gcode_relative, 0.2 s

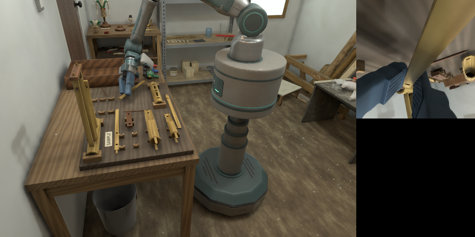R 616 13 830, 20 75 -63, -71 55 43, 14. Base. Camera 587 1023 1356, -18 -81 -56, -98 20 2

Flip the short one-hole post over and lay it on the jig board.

G91 G1 X-6.0 Y2.9 Z-12.8 A-2.8 B-7.6 C5.9 S8.1
